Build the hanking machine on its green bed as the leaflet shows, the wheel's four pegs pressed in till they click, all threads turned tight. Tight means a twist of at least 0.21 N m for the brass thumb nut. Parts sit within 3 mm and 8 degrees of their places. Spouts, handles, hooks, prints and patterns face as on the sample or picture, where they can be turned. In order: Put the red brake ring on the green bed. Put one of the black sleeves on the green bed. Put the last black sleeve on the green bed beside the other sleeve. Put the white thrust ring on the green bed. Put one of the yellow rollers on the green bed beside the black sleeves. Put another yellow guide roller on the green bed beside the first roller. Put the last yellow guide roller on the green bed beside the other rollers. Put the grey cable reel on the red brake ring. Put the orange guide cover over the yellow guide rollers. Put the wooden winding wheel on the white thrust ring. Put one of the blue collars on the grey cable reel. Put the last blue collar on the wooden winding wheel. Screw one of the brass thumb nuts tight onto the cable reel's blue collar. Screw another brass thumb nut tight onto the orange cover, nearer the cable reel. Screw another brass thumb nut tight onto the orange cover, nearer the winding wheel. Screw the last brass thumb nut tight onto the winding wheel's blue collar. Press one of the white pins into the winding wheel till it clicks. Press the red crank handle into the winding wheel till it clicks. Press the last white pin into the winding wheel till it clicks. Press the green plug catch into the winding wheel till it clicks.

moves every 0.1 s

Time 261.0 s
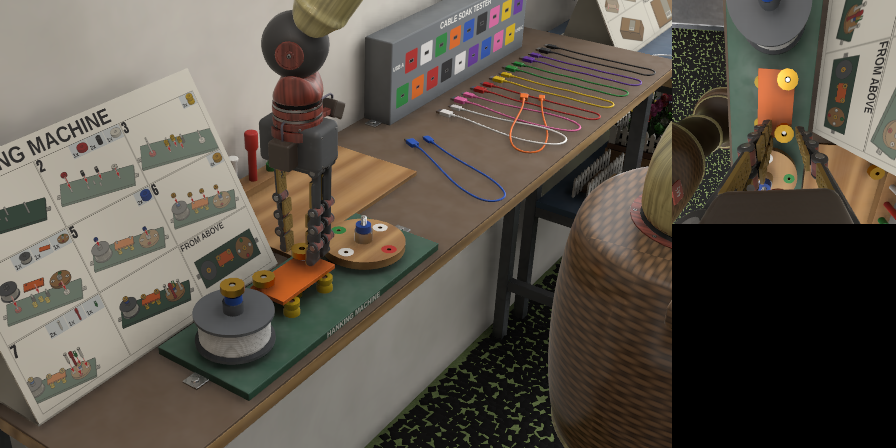C530 R489673534500600500409500541036e556525524

R502498500499442500500
R502498500500442500500
R501498500500442501500
R501498500499443501500
R502498501499443500500
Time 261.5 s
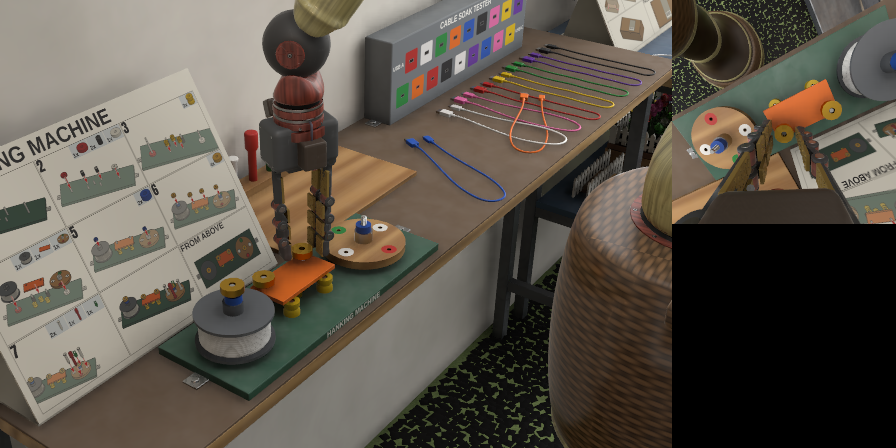C530 R489673534500600500418500443036e556525524

R501498501500446500500
R501499500500465501500
R501499500500486501500
R502498500500498500500
R502498500500500500464
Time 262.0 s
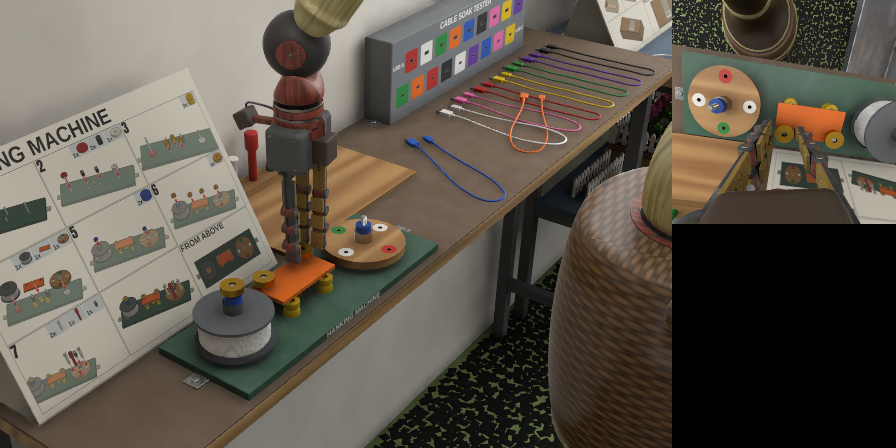C530 R489673534500600500457500410036e556525524

hold
hold
R501498501
hold
hold
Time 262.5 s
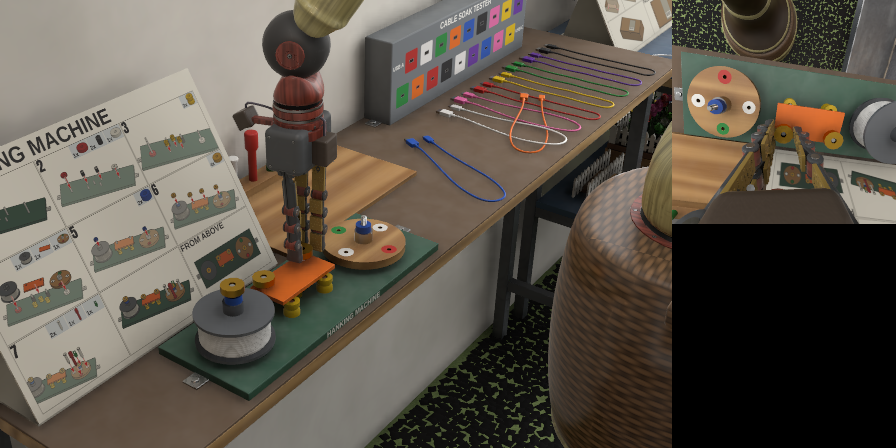C530 R489673534500600500457500410028e556525525

hold
hold
R501498501500504500500
R501498501500523500500
R501498501501544500500
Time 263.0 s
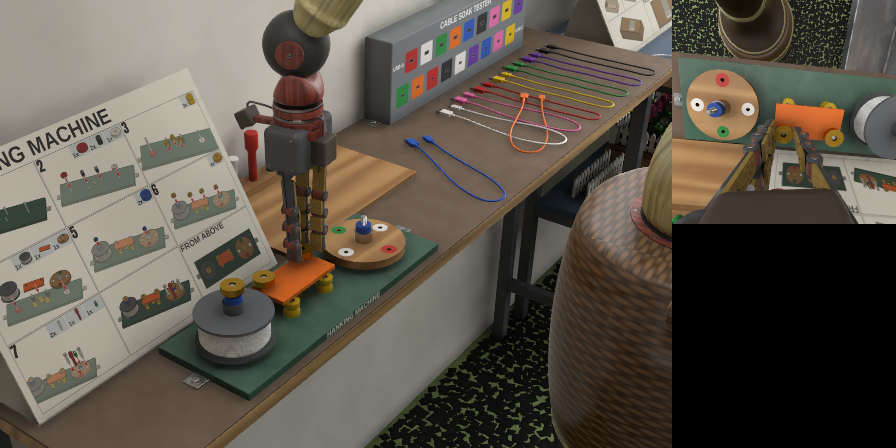C530 R489673534500600499446499416027e556525525

R502498501501556500500
R502498502501558499500
R502498502500558499500
R502498501500558499500
R502498501501558499500
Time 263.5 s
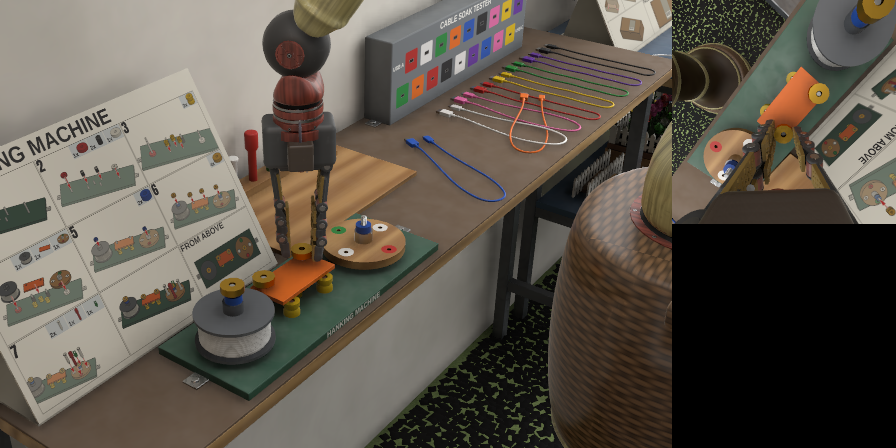C530 R488673534499600499400499500027e556525525

R502498501501558499500
R503498501500558499500
R503498501500559499500
R503498501500559499500
R503498500500558499500
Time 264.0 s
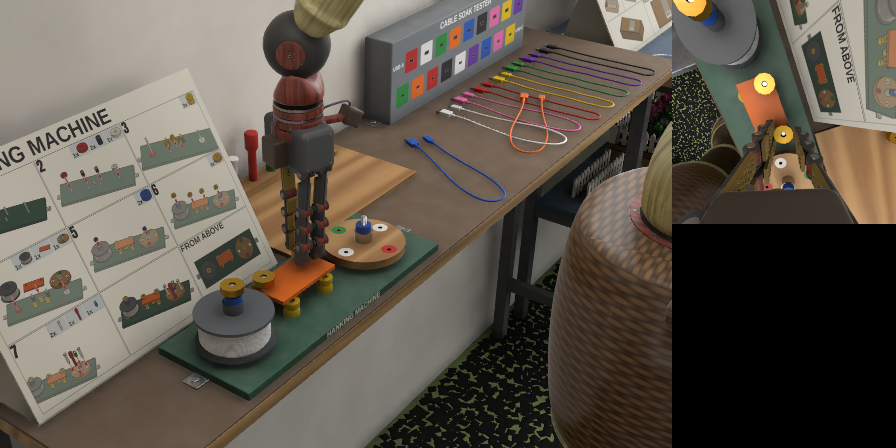C530 R488673534499600500449500586027e556524525

R503498500500558499500
R502498500500558499500
R502498500500558499500
R502498500500558499500
R502498500500558499500
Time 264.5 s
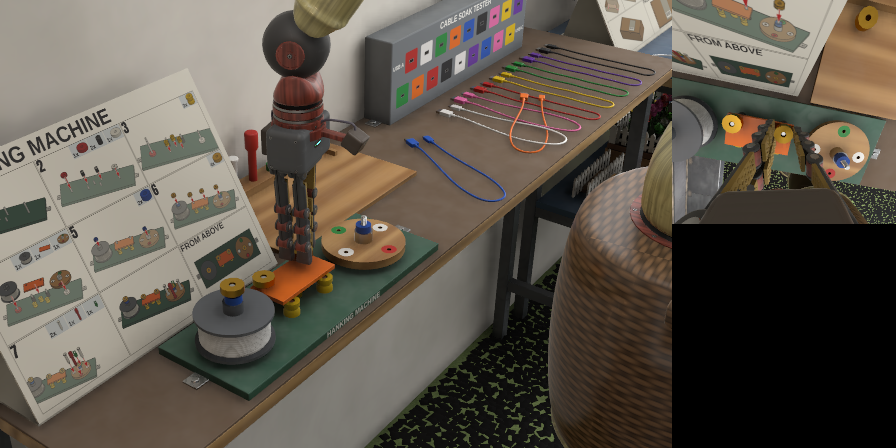C530 R489673535500600500548500588027e556525525

R502498500500558500500
R502498500501557500500
R501498500501557499500
R501498500500558499500
R501498500500558500500
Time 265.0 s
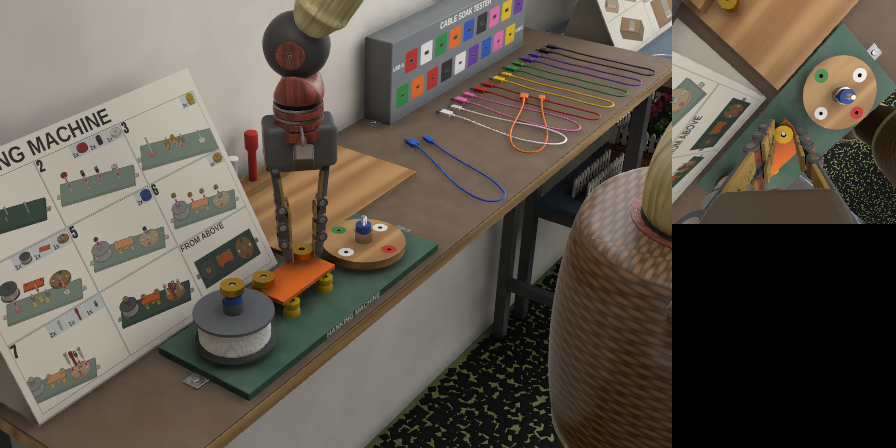C530 R489673534500600500600500505027e556525525

R501498500500558500500
R501498500500558500500
R501498500500558500500
R501498501500557499500
R501498501500557499500
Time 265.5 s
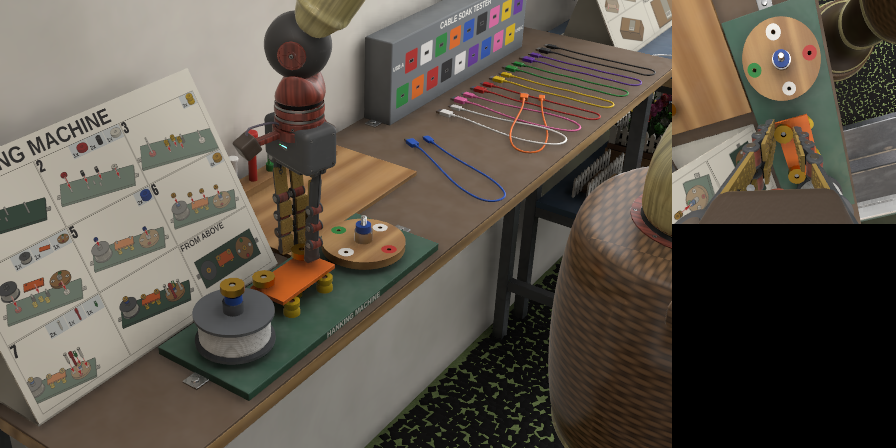C530 R489673534499600500556500417027e556525525

R501498501501554499510
R501498501500535500509
R501498501500514500500
hold
hold
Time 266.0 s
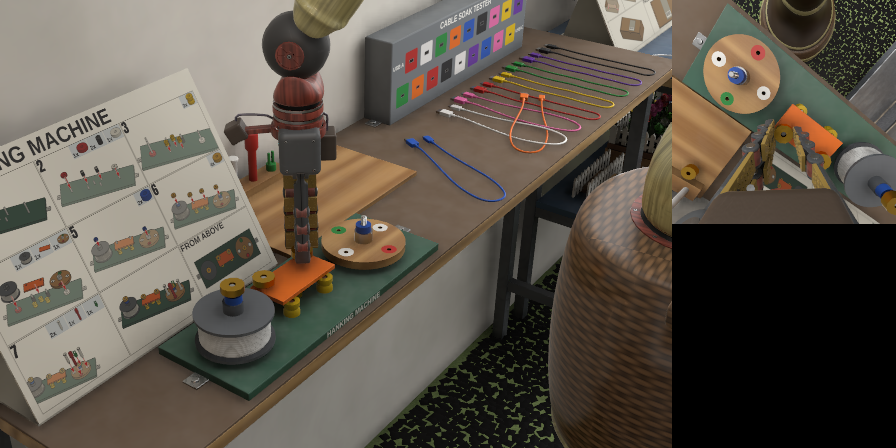C530 R489673534500600500507500400030e556525525

hold
R502498500
hold
hold
hold
R501499500500477500500
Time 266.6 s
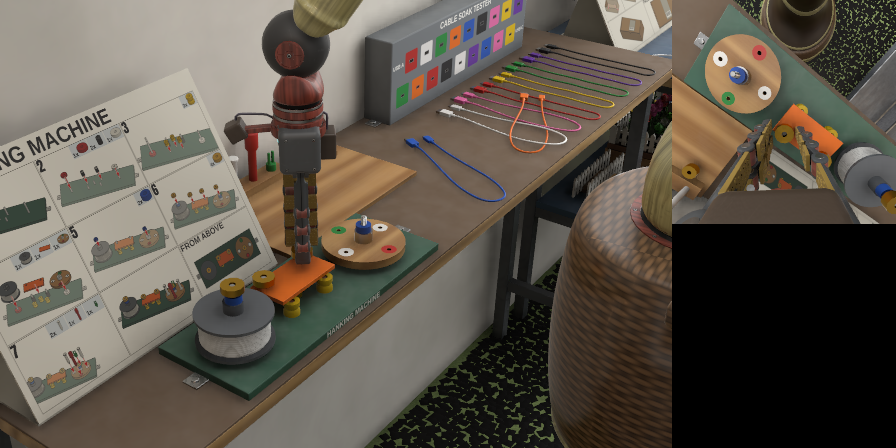C530 R489673534500600500510500400036e556525525

R501499500500454500500
R501498500500443501500
R502498500499443501500
R502498500499443500500
R502498501500443500500
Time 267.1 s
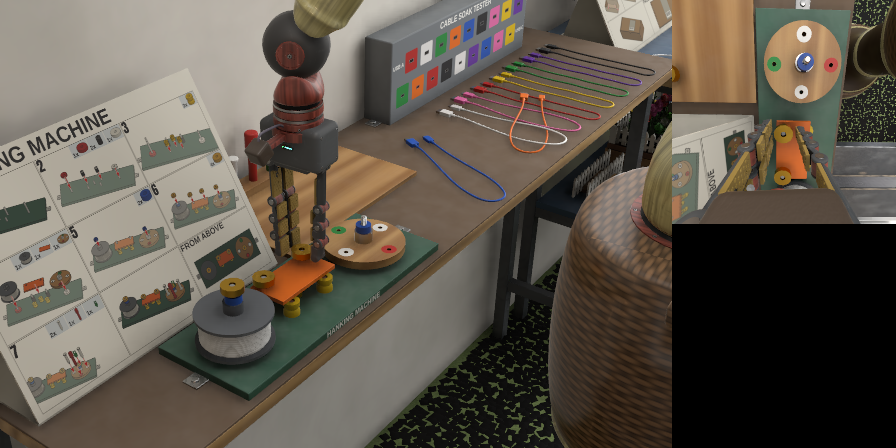C530 R489673534500600500589500454036e556525525

R501498501500442500500
R501499500499442500500
R501498500499442500500
R502498500499443501500
R502498500500443501500
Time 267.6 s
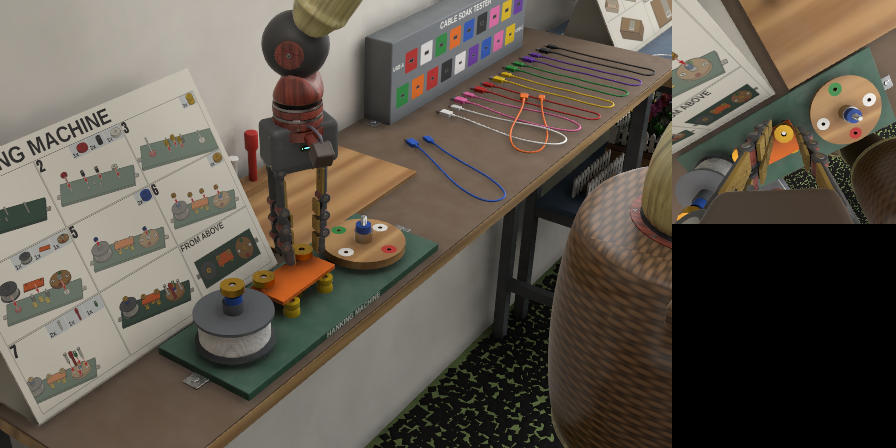C530 R489673534500600500585500553036e556525525

R502499501500442501500
R501498501500442500500
R501498500500443500500
R501498500499443500500
R501499500499442500500
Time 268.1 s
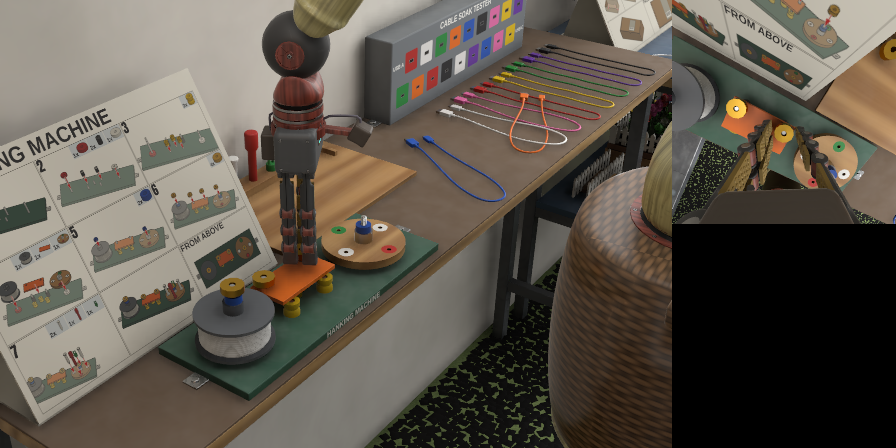C530 R489673534500600500499500600036e556525524

R501498501500442501500
R501498500500442501500
R502498500500442500500
R501498500500443500500
R501499500499443500500
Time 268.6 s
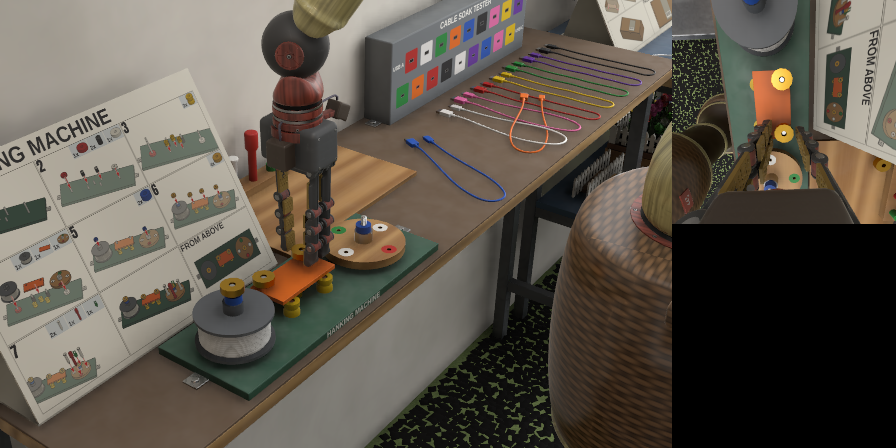C530 R489673534500600500414500551036e556525524

R501498500499442501500
R502498501500442501500
R502498501500443501500
R502499500500443500500
R501498500499442500500
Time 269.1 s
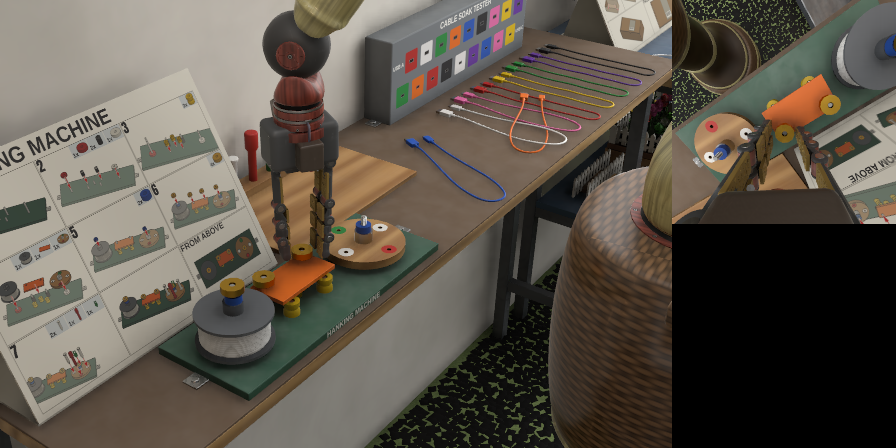C530 R489673534500600500412500452036e556525525

R501498500499442500500
R501498500500446501500
R502499500500465501500
hold
R501498500500498500500
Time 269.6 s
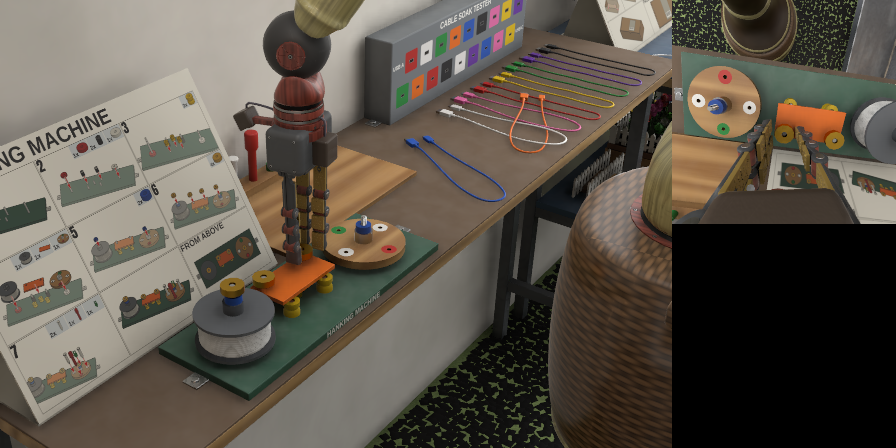C530 R489673534500600500457500410036e556525525

R501498500500500500464
hold
hold
hold
hold
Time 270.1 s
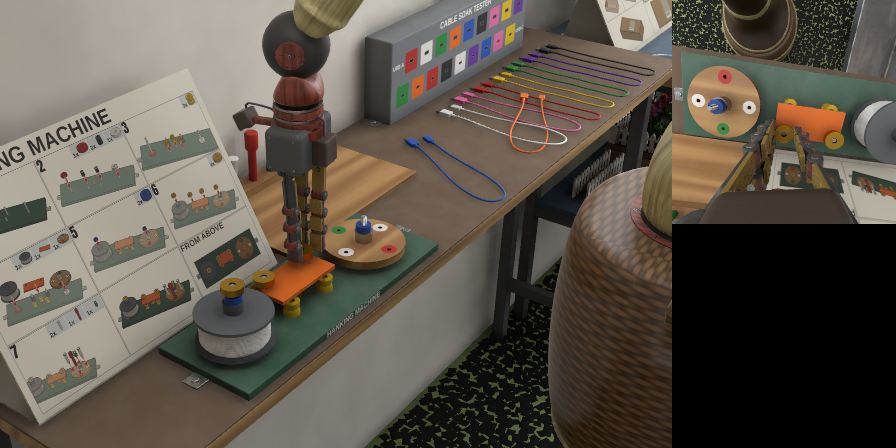C530 R489673534500600500457500410027e556525524

hold
hold
hold
R501498501500504500500
R501498501500523500500
